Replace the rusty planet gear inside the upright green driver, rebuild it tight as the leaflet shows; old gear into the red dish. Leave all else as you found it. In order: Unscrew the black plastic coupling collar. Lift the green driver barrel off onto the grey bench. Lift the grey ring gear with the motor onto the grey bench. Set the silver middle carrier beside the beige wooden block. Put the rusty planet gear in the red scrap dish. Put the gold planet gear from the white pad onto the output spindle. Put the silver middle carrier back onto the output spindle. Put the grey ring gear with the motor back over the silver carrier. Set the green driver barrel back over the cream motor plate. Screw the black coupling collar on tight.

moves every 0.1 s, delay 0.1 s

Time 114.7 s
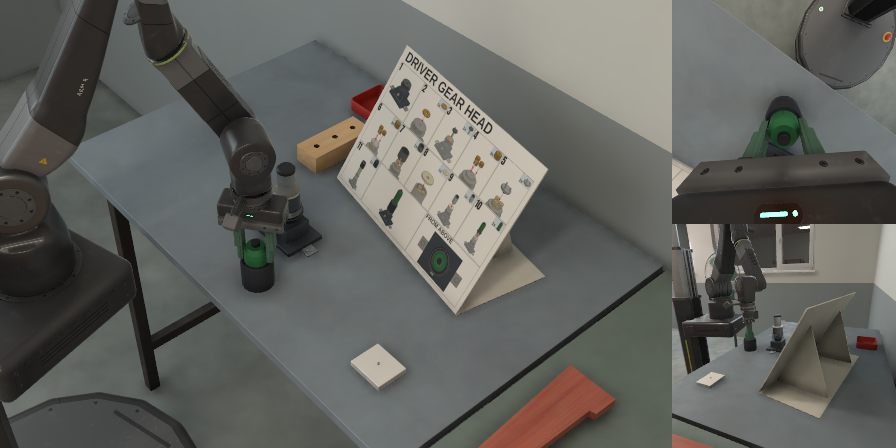C542 R462792558499600500403499522041e424648563

R499471500
R499470500500498500500
R499471500500495500500
R500466502499486500500
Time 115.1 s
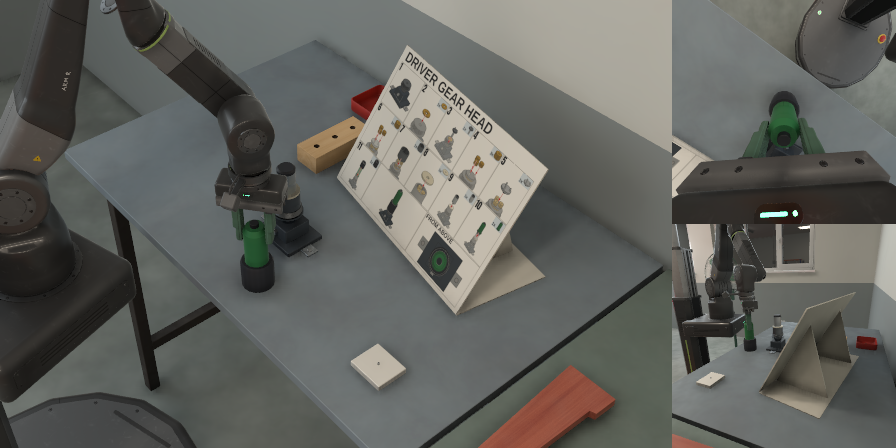C542 R462780558500600500402500521041e414642560

R501459504499477500500
R502455507500471500500
R503454511500469500500
R505455516500469500500
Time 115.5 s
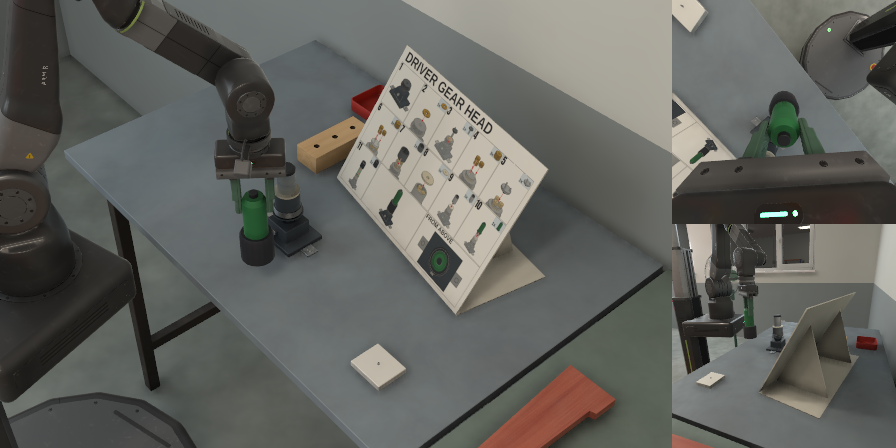C542 R463761560500600500401500485041e397635556

R507457519500469500500
R509460523500469500500
R511462527500469500500
R513467532500469500500
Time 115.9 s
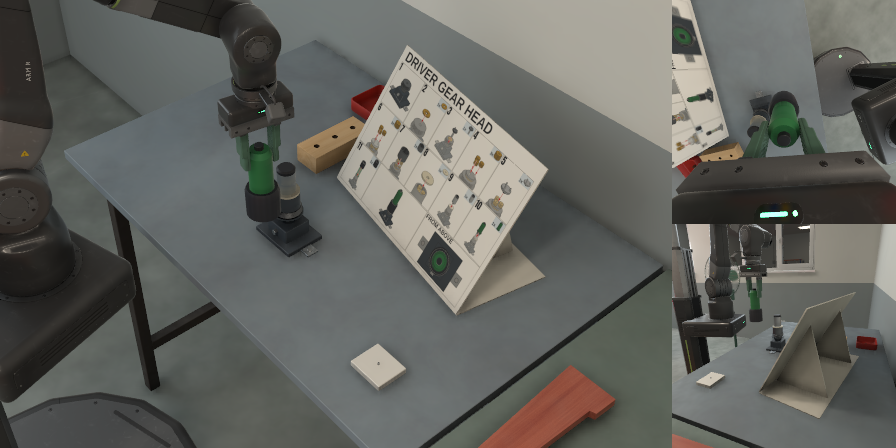C542 R467742569500600500419500442041e390634555

R514473535500469500500
R514485535500471500500
R512498532501475500500
R508512522501480500500
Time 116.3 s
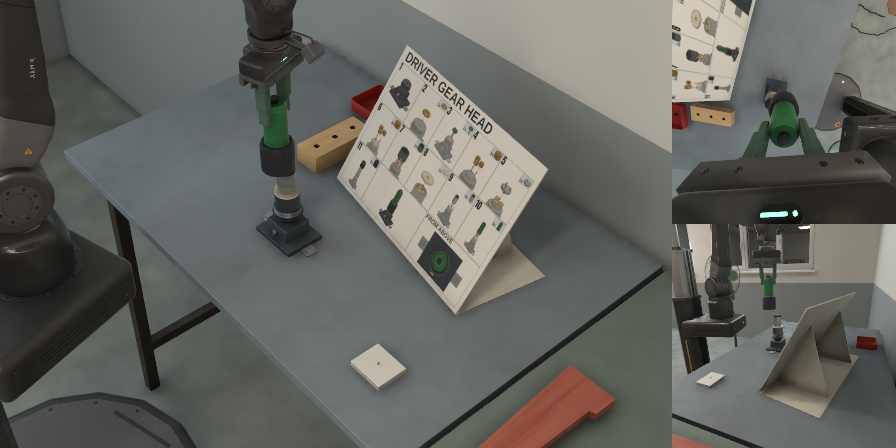C542 R473733582500600499448499414041e392634558

R504522511500485500500
R501528503500492499500
R499529500
R498524499
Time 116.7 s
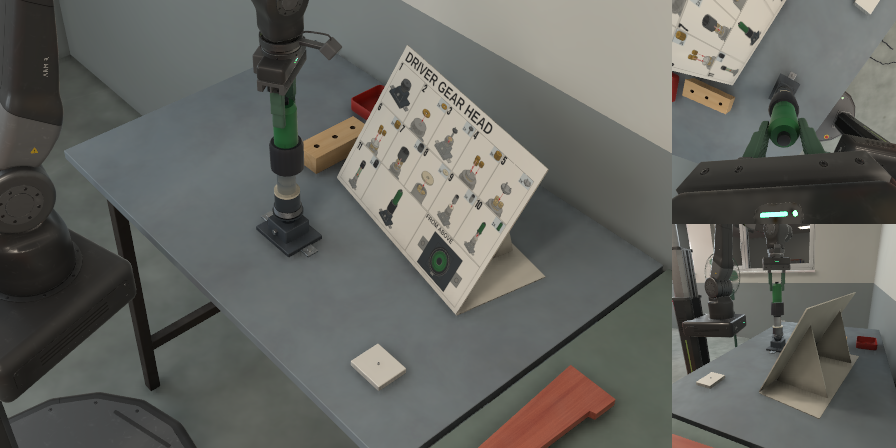C542 R475742588500600500469499405041e399637563

R499518499
R499509500
hold
hold
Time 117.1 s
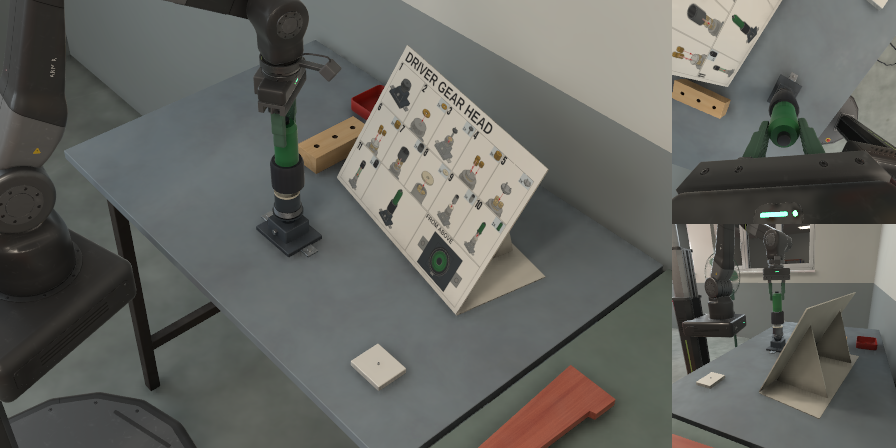C542 R475750588500600500469500405041e402638565

R499499499
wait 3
R498500500
R498501500
R499503500
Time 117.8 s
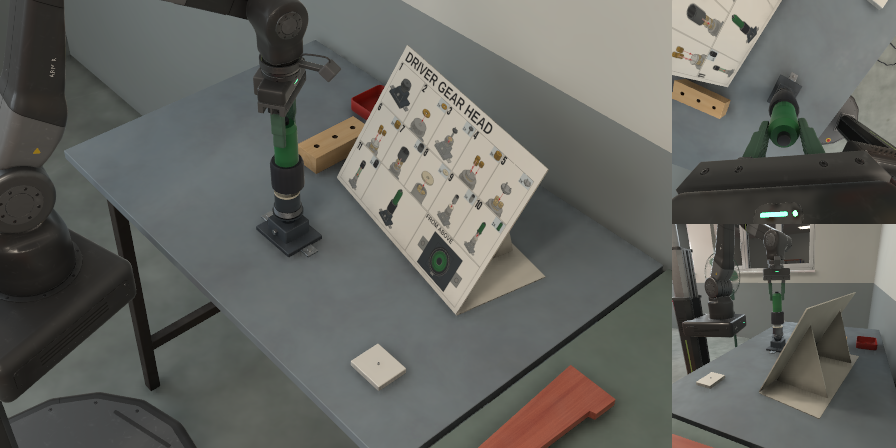C542 R475750588500600500469500405041e402638565

R499504499
R499505499
R499505500
R499504500
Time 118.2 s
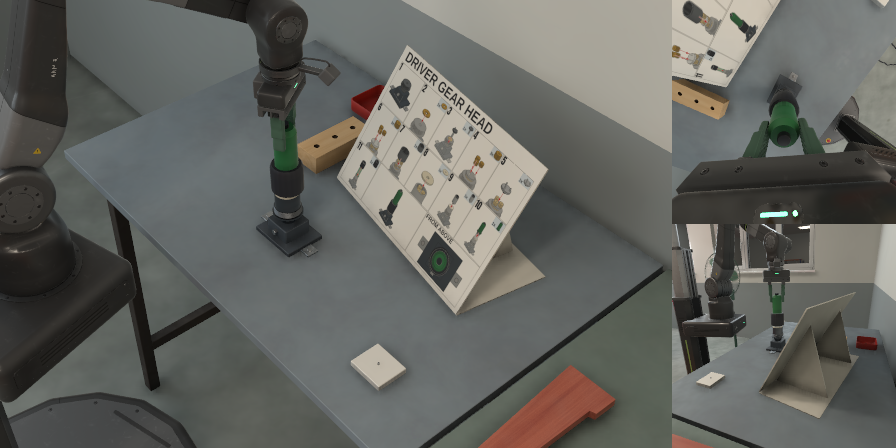C542 R475753588500600500469500405041e404639566

R499504500
R499504500
R499505500
R499505499
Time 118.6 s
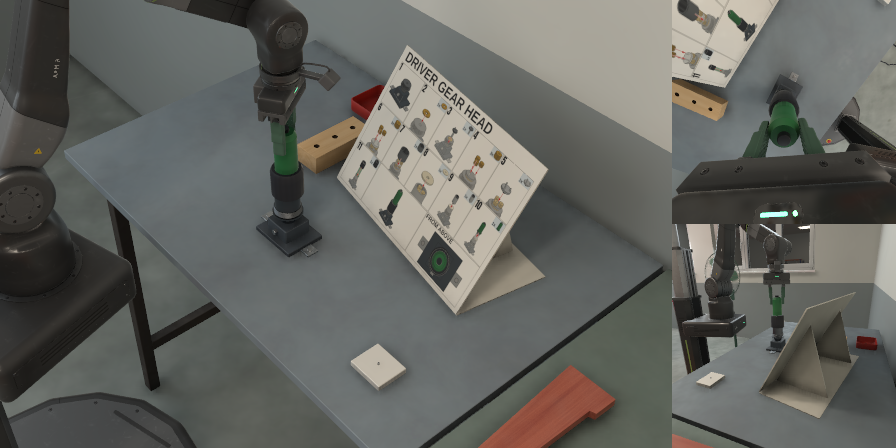C542 R475755588500600500469500405041e404639567

R499505499
R499505500
R499505500
R499504500
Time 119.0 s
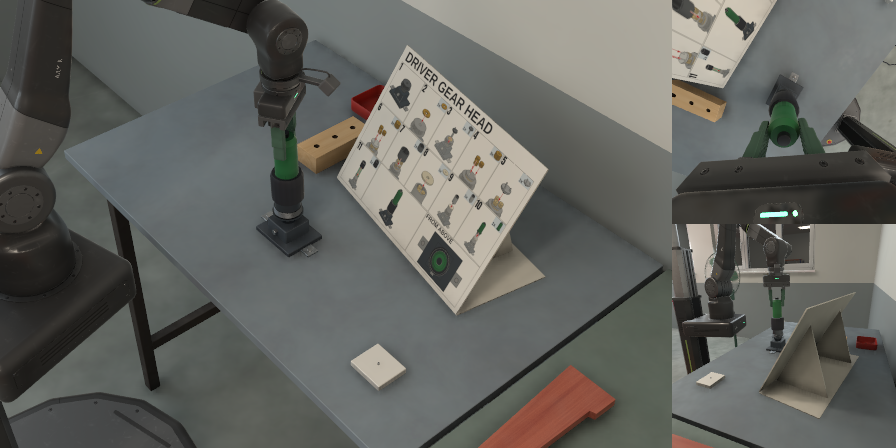C542 R475758588500600500469500405041e406640568

R499504499
R499504500
R499505500
R499505500
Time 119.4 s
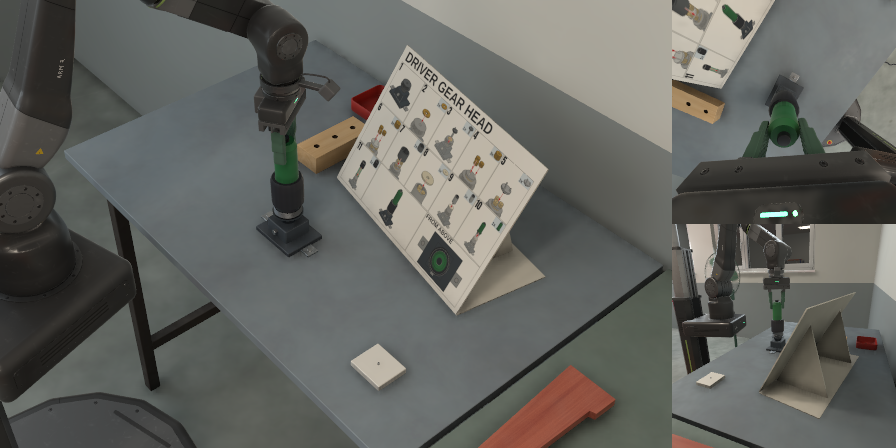C542 R475760588500600500469500405041e407641568

R499504499
R499504499
R499505500
R499505500
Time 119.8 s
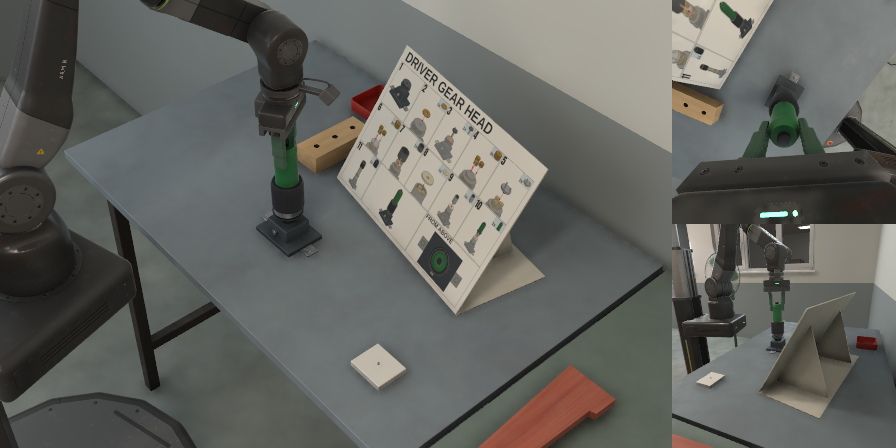C542 R475762588500600500469500405041e409641569

R499504500
R499503500
R499502500
R499502499
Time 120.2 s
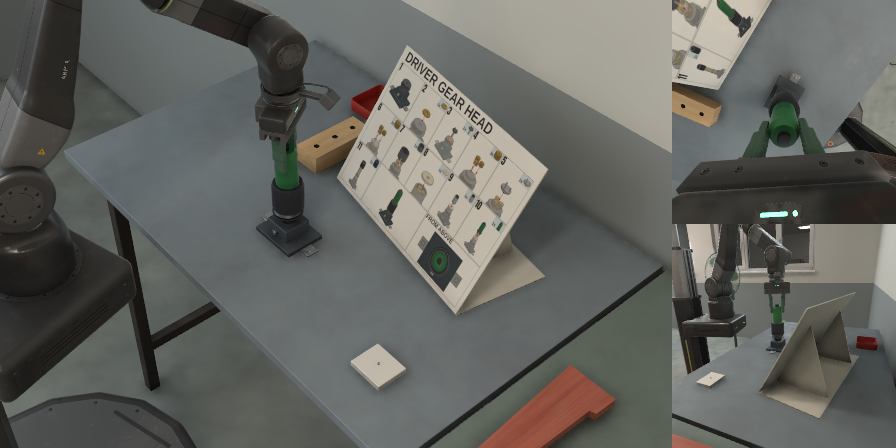C542 R475764588500600500469500405041e410642570

R499502499
hold
hold
R499499500
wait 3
R499499499500500500534
hold
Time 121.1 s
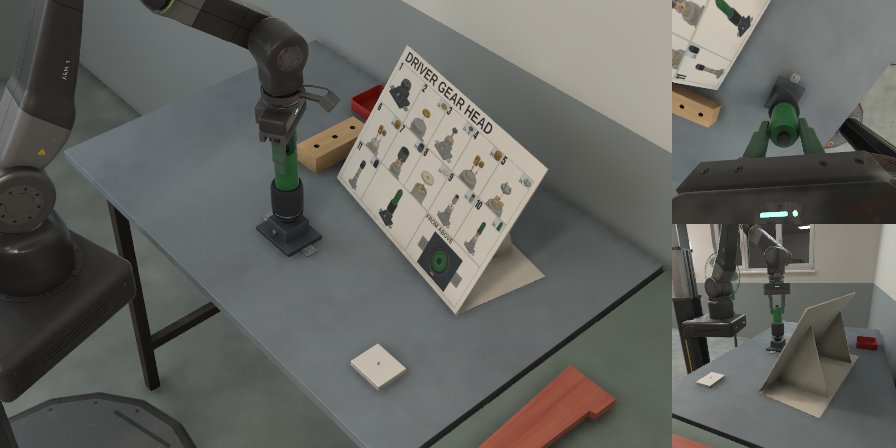C542 R475765588500600500469500405041e410642570

hold
hold
R499500500
hold
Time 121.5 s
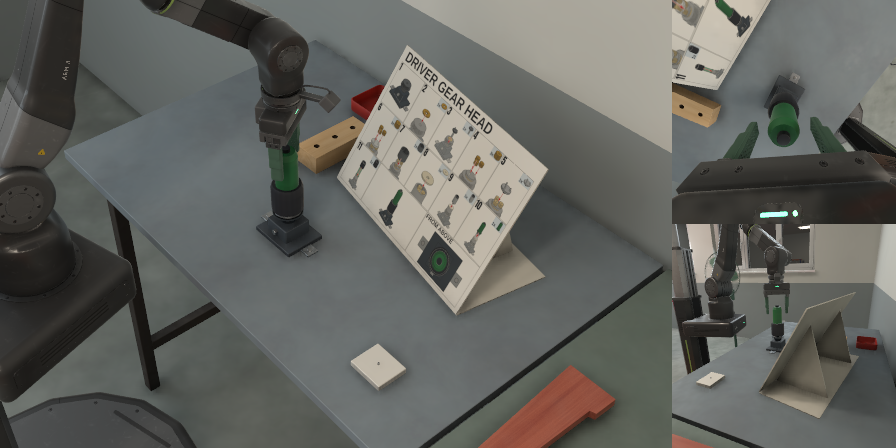C542 R475765588500600500469500405075e410642570

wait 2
R500499500499500495500
R501500499497500489500
R501504499494500482500
R501508498493500478500
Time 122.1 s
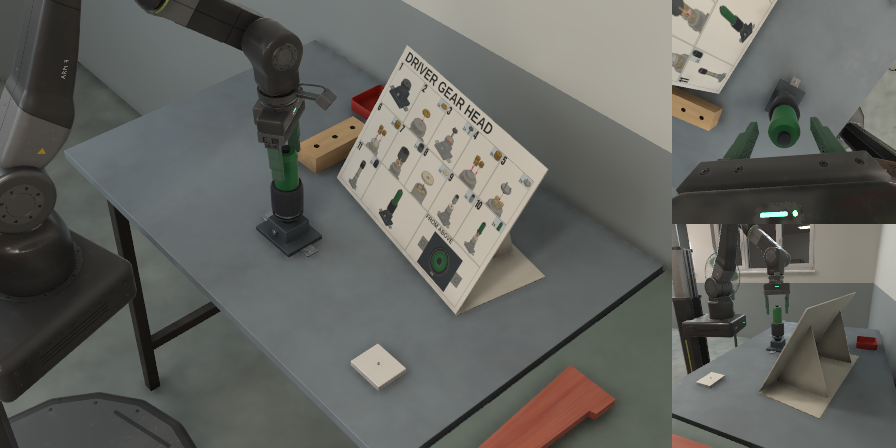C542 R476766588511599496469500405075e407641571

R500509500494500480500
R500509501496500483500
R501510500496500485500
R500513499496500486500
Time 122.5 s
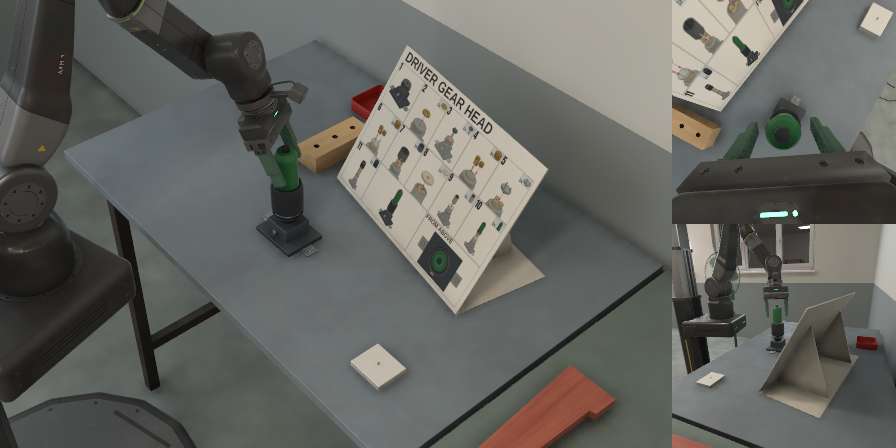C542 R477770588538592487468499405075e406642574

R499515500496500487500
R499517500497500488500
R500516500498499489500
R500515499499499492500
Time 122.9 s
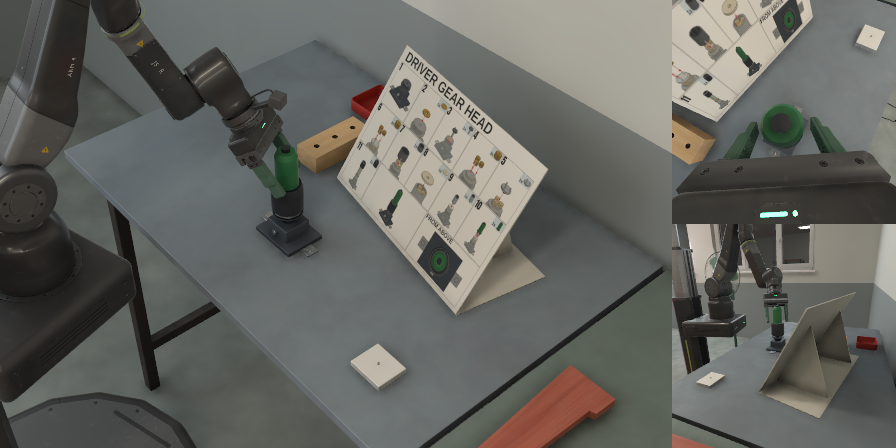C542 R477775588553583481468499405075e413645577

R500512500499500495500
R500506500
hold
hold
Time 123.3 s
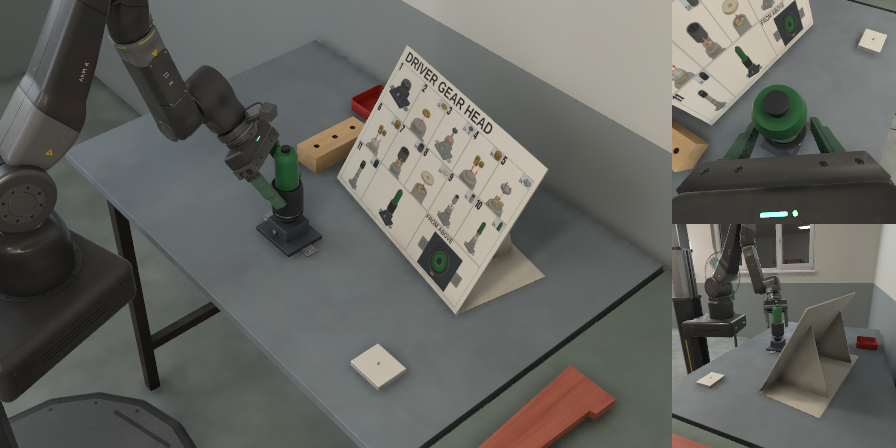C542 R477781588559578480468500405075e419649579

hold
hold
R499499499
R499499498
hold
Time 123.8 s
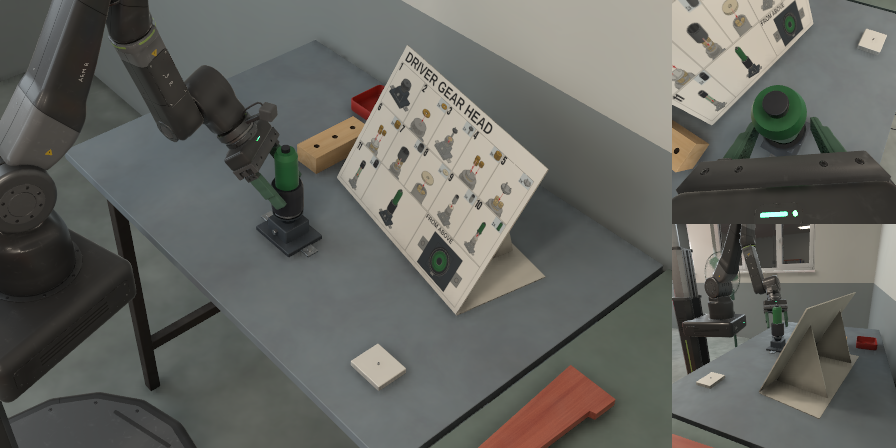C542 R477780587559578480468500405075e419649579

hold
hold
R499499500500500500474
hold
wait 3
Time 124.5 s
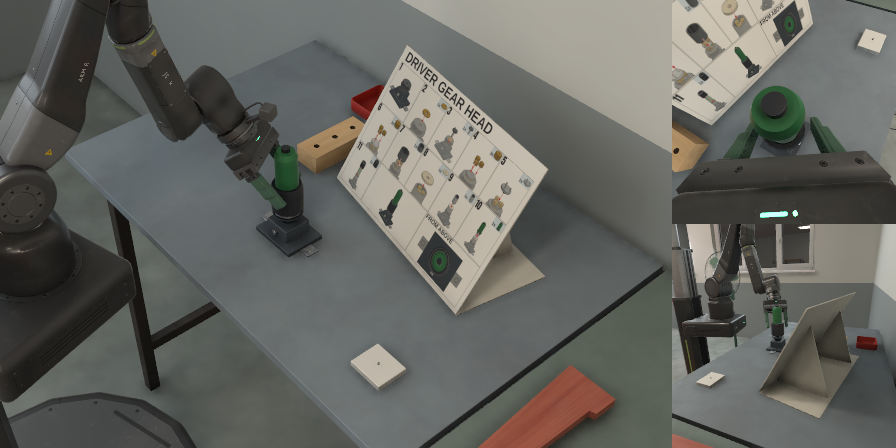C542 R477780588559578480469500405058e419649579

hold
R499500498500501499500
R500500499500506499500
R500500498500514500500
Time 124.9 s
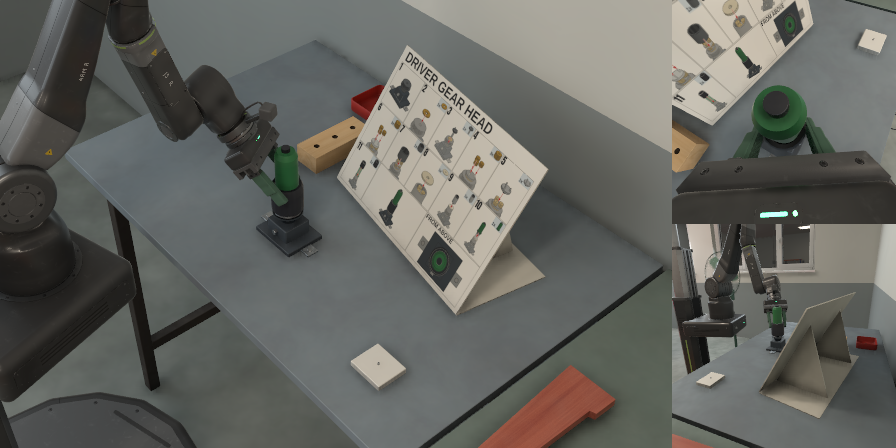C542 R477780588559578478465500406057e419650580

R500499498500524499500
R500499497500531499500
R500499497500534499500
R500499497500536499500
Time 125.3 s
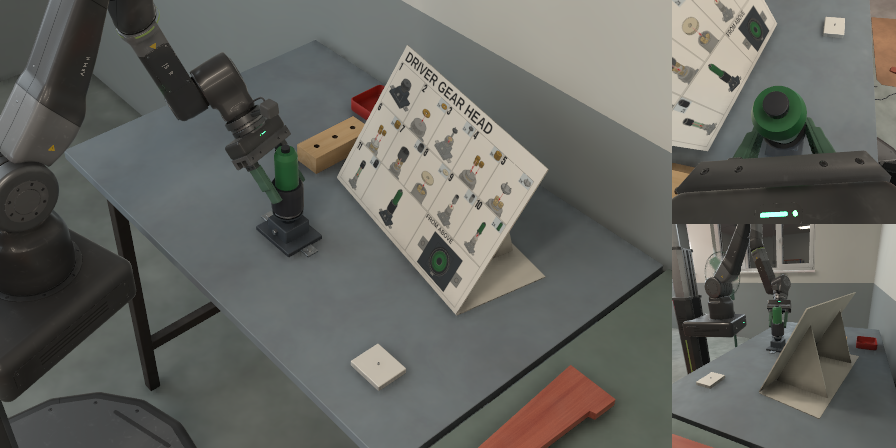C542 R476780587547578459435500424057e417652588

R499499497500537499500
R499499497500537499500
R498500497499537499500
R498500497499537499500
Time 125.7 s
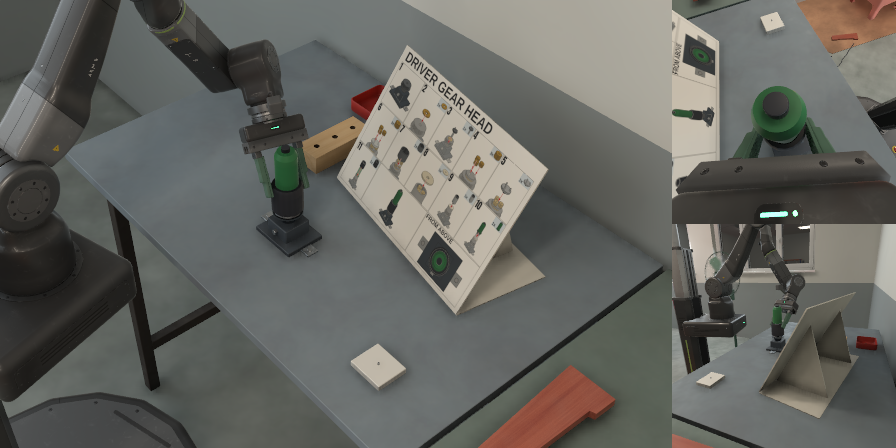C542 R476781587518578441405499470057e420658596

R498500497499537499500
R497500497499537499500
R497500497499537499500
R497500498499537499500
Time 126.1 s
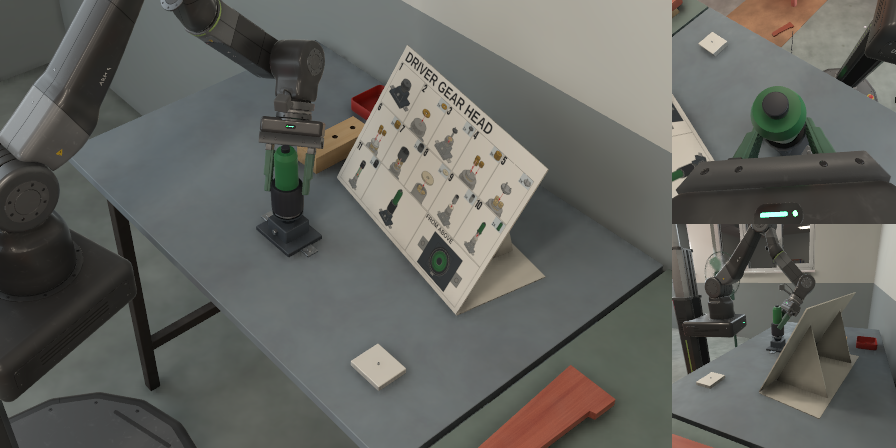C542 R475781587480578441405499531057e430665596

R497500498499537499500
R496500499499538500500
R496500499499538500500
R496499499499537500500
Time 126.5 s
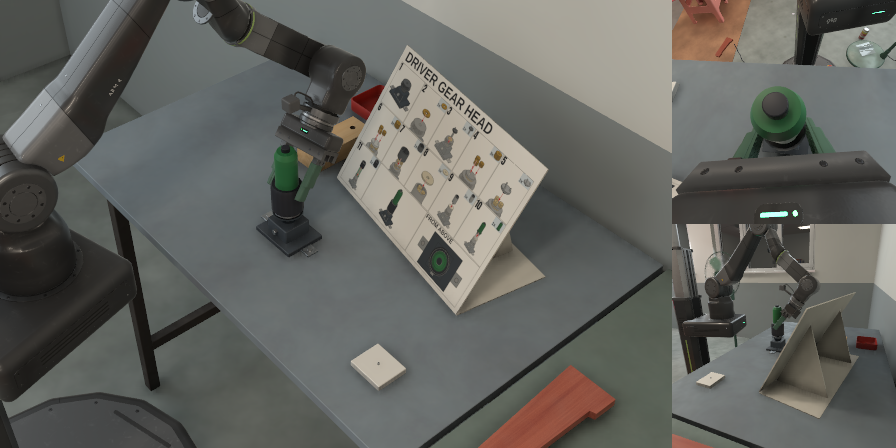C542 R474781587452578460436499577057e439670590

R496499500499537500500
R496499500499537500500
R497499501499537500500
R497499501499538501500
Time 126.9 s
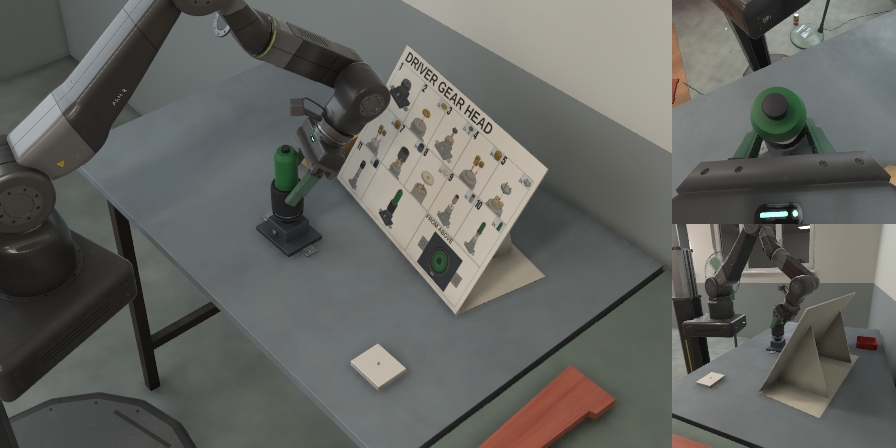C542 R474781588438578491485499599057e444669580

R497499501500538501500
R497499502500537501500
R498499502500537501500
R498499502500537501500
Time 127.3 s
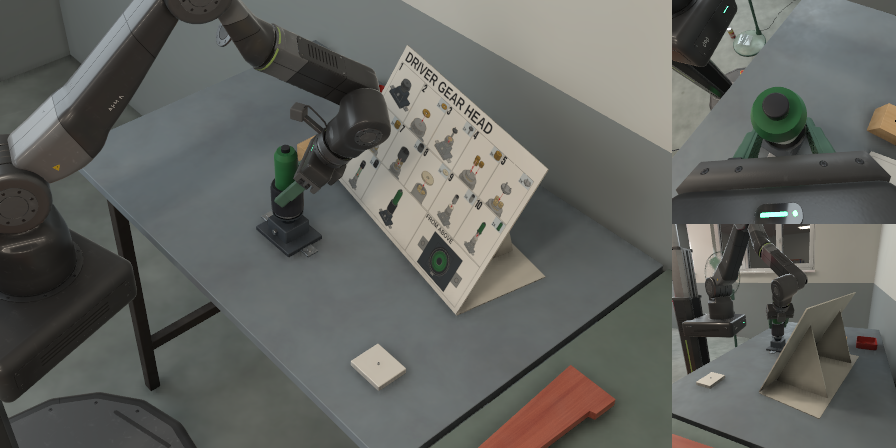C542 R474781589443578525540500592057e444665570

R498499502500537501500
R499499502500537501500
R499499502500538501500
R500499502500538501500
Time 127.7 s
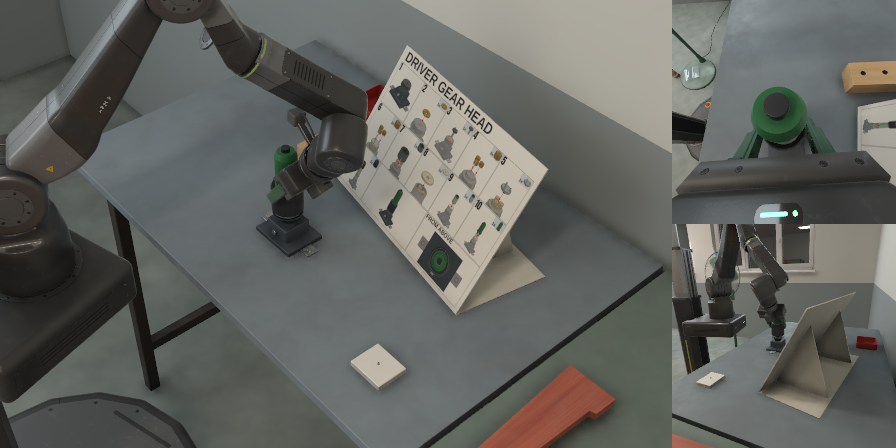C542 R474781589465578552582500557057e439659561

R500499502500537500500
R500499502500537500500
R501499501501537500500
R501499501501537500500
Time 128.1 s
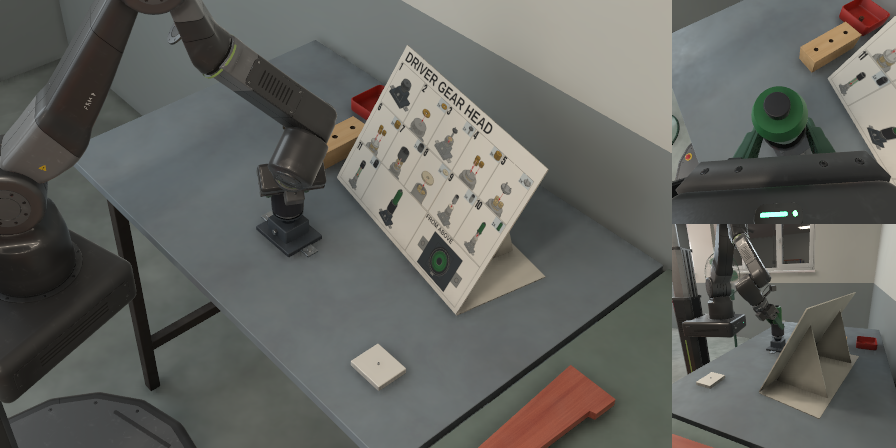C542 R475781590493578562599500511057e434653557

R501499501500536500500
R501499500500533500500
R501499500500524501500
R500499500500515501500
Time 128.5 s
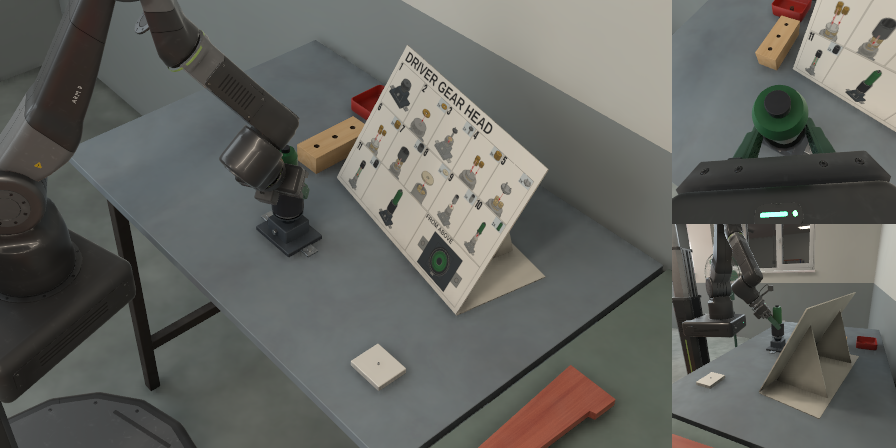C542 R476781590526578558591500459057e425647556

R500499500500508500500
hold
hold
R500499500500500500515
hold
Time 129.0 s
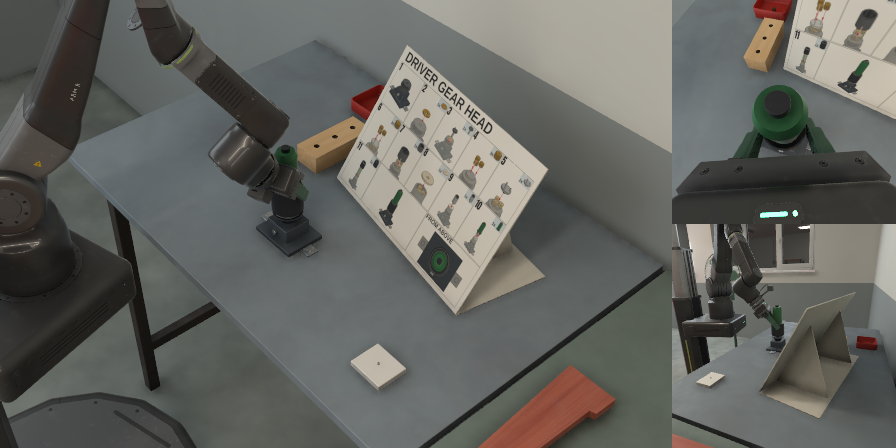C542 R476781590530578556588500453057e424647556

hold
hold
R498500500500499500500
R498500501500494500500
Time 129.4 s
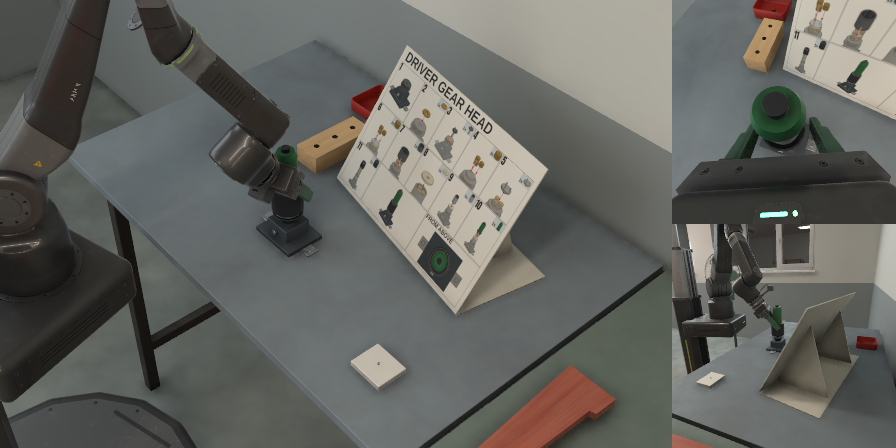C542 R476781590530578556588500453072e424647556

R498499501500486500500
R498499501500474500500
R497500501500464500500
R497500501500456500500
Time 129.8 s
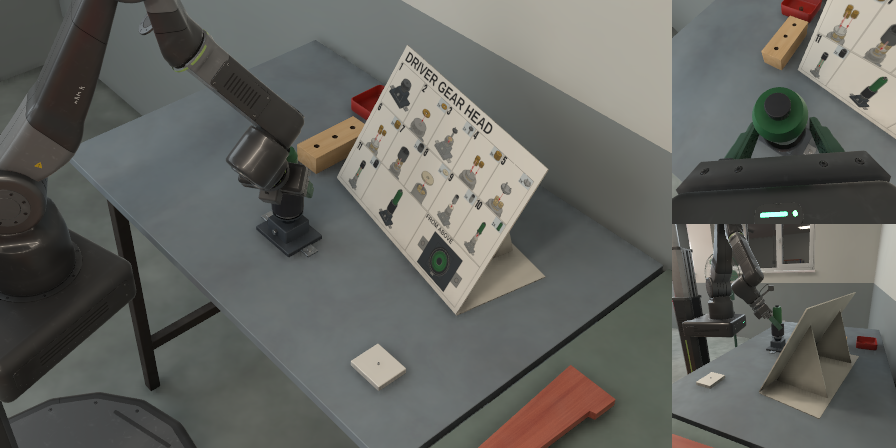C542 R476781590513578562598500480072e427648555

R496500500500452500500
R496500500499451500500
R496500499499451500500
R496500499500451500500
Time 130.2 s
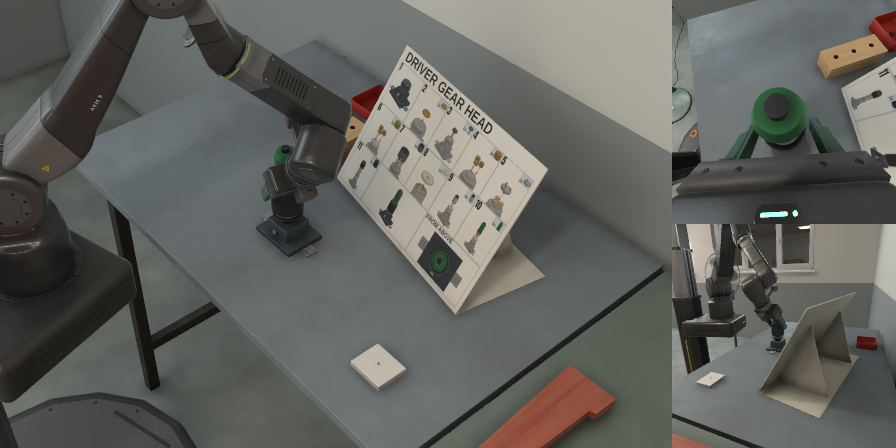C542 R474781590465578552582500557072e439659561

R496500498500451501500
R496500498499451500500
R497500497500451500500
R498499497500451500500
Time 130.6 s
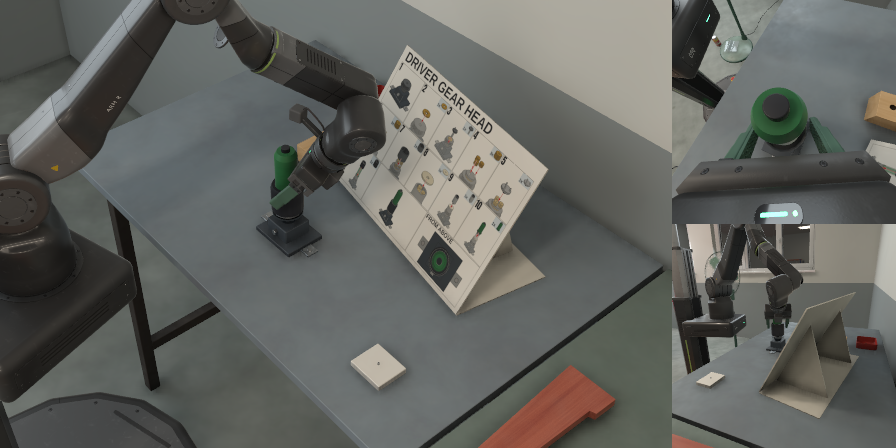C542 R473781588439578514522500597072e445667573

R499499497499451500500
R499499497499451500500
R499500497500451500500
R500500497500451499500
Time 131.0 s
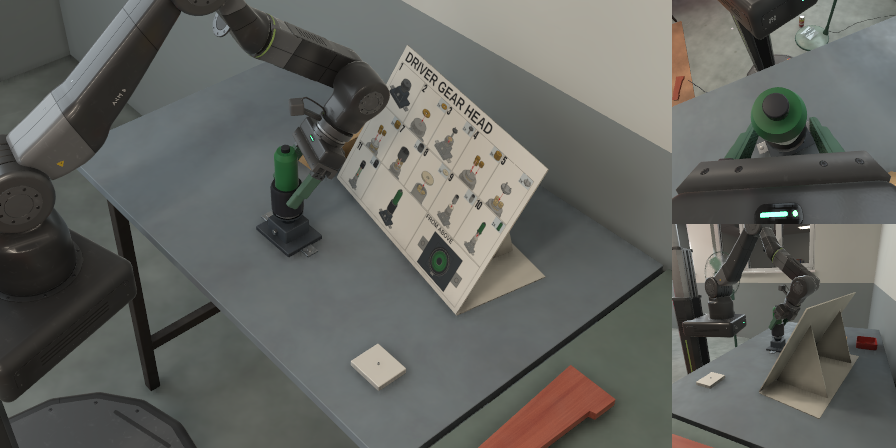C542 R474781587442577474459500591072e443670584

R501499498500451499500
R501499498500450500500
R501500498500450500500
R501500499500451499500
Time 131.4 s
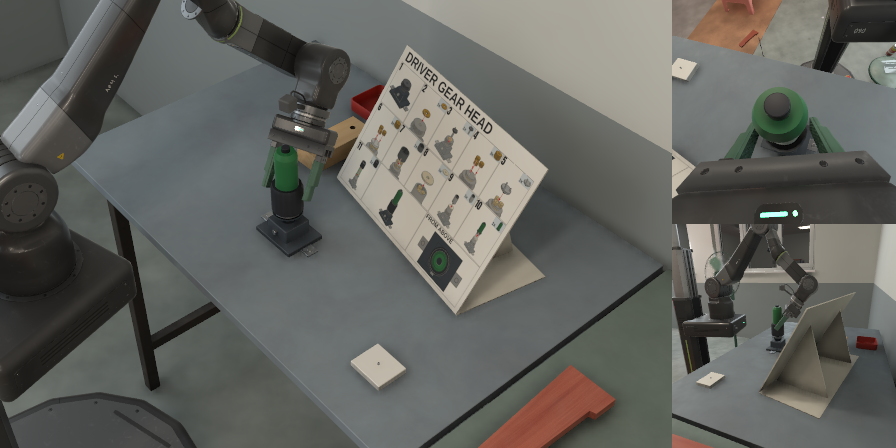C542 R475781586480577440405499531072e431666596

R501499499500451499500
R502499499500451499500
R502499500501451499500
R502500501501451500500
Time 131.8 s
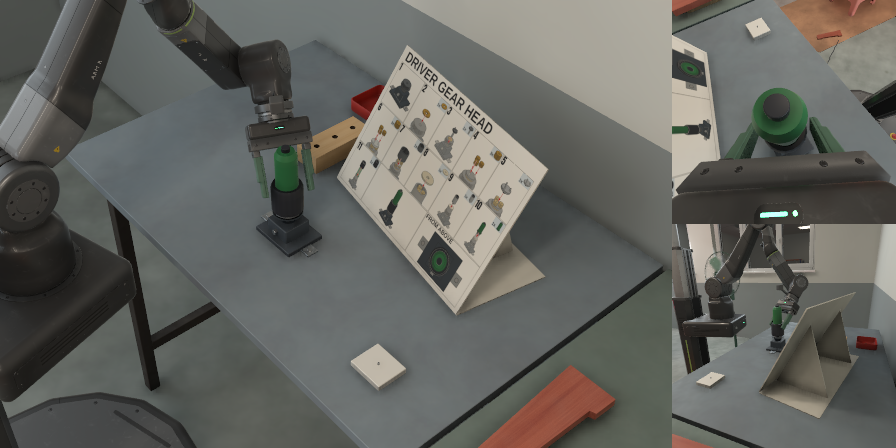C542 R476781586526577442409500459072e420657596

R501500501500452500500
R500500501501458500500
R499500501501464500500
R498500500501473500500
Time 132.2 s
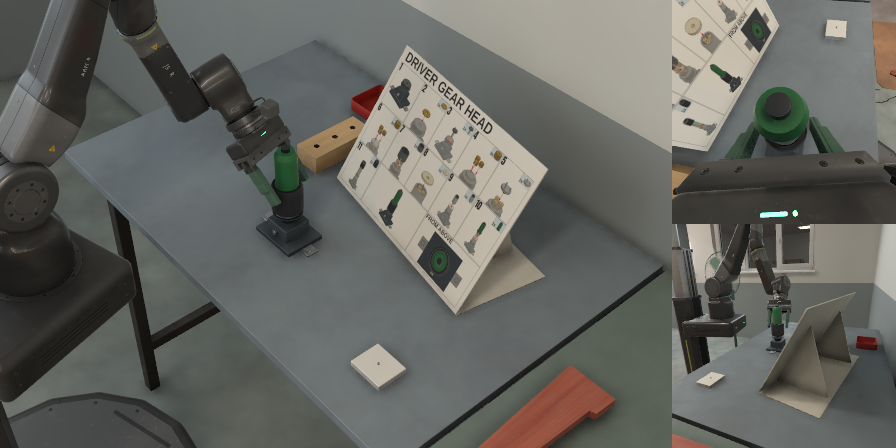C542 R477780587556577469452499412072e418651585

R498501500501481501500
R499500500501490500500
R500499499501497500500
hold
